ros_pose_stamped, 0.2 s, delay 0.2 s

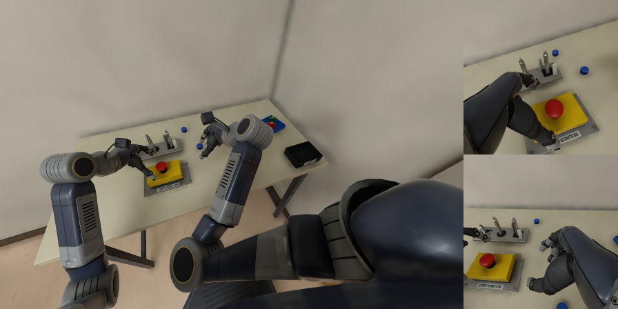R 485 -57 160, 14 59 -79, 98 -22 1, 36, tips 15 11 125, 15 82 125, 6 44 75, -10 40 66, -21 39 60. L 522 126 103, 0 -45 -89, -100 0 1, 96, tips 15 12 123, 24 -105 124, 6 -106 125, -9 -40 66, -21 -39 60. Base. Head -20 50. Camera 106 -25 561, 60 -22 -77, -34 -94 0
right_pose: {position: {x: 0.4851, y: -0.0575, z: 0.1605}, orientation: {x: -0.738, y: -0.593, z: -0.254, w: 0.199}}
right_gripper: {position: 0.0364}
right_thumb: {thumb_x: 0.0148, thumb_y: 0.0114, thumb_z: 0.1246}
right_index: {index_x: 0.0152, index_y: 0.0818, index_z: 0.1254}
right_middle: {middle_x: 0.0058, middle_y: 0.0438, middle_z: 0.0747}
right_ring: {ring_x: -0.0098, ring_y: 0.0401, ring_z: 0.0664}
right_little: {little_x: -0.0214, little_y: 0.0391, little_z: 0.0597}
left_pose: {position: {x: 0.5221, y: 0.1259, z: 0.1028}, orientation: {x: 0.689, y: -0.687, z: 0.162, w: 0.166}}
left_gripper: {position: 0.0960}
left_thumb: {thumb_x: 0.0151, thumb_y: 0.0123, thumb_z: 0.1230}
left_index: {index_x: 0.0239, index_y: -0.1054, index_z: 0.1243}
left_middle: {middle_x: 0.0061, middle_y: -0.1062, middle_z: 0.1253}
left_ring: {ring_x: -0.0095, ring_y: -0.0404, ring_z: 0.0664}
left_little: {little_x: -0.0210, little_y: -0.0387, little_z: 0.0596}
base: {forward: 0.0000, left: 0.0000, turn_left: 0.000}
head: {pan: -0.350, tilt: 0.871}

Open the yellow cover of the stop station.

right_pose: {position: {x: 0.4892, y: -0.0615, z: 0.1516}, orientation: {x: -0.736, y: -0.597, z: -0.249, w: 0.198}}
right_gripper: {position: 0.0361}
right_thumb: {thumb_x: 0.0149, thumb_y: 0.0113, thumb_z: 0.1246}
right_index: {index_x: 0.0152, index_y: 0.0820, index_z: 0.1254}
right_middle: {middle_x: 0.0058, middle_y: 0.0438, middle_z: 0.0748}
right_ring: {ring_x: -0.0099, ring_y: 0.0400, ring_z: 0.0669}
right_little: {little_x: -0.0213, little_y: 0.0390, little_z: 0.0603}
left_pose: {position: {x: 0.5234, y: 0.1077, z: 0.0545}, orientation: {x: 0.689, y: -0.687, z: 0.164, w: 0.164}}
left_thumb: {thumb_x: 0.0150, thumb_y: 0.0119, thumb_z: 0.1231}
left_index: {index_x: 0.0231, index_y: -0.1056, index_z: 0.1242}
left_ring: {ring_x: -0.0095, ring_y: -0.0405, ring_z: 0.0664}
left_little: {little_x: -0.0208, little_y: -0.0387, little_z: 0.0595}
base: {forward: -0.0002, left: -0.0002, turn_left: 0.000}
